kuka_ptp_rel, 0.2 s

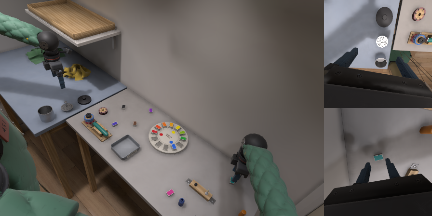R joints 70 49 -89 87 -103 75 -83, 830 -354 55, 0 0 -100, -84 -54 0, 43. L joints 73 101 -96 139 -106 73 -139, 398 501 184, 0 0 -100, 0 -100 0, 110. Torso joints 786. Camera 209 -487 853, 51 54 -67, 78 -61 10

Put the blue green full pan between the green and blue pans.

R: PTP_REL {A1 -0.68, A2 -0.13, A3 -0.18, A4 -0.77, A5 -0.28, A6 -0.85, A7 -0.48}
